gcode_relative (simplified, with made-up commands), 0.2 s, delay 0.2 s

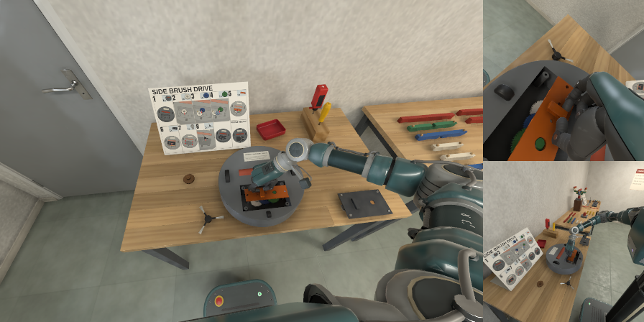R 431 -129 870, -2 4 -100, -5 100 4, 3, tips 18 34 106, 18 59 108, 7 45 62, -10 42 56, -22 41 51. Base. Camera 126 -15 1492, 58 -8 -81, -14 -99 0

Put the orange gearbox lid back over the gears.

G91 G1 X-0.1 Y0.1 Z-13.7 A-0.4 B0.1 C0.0 S0.0
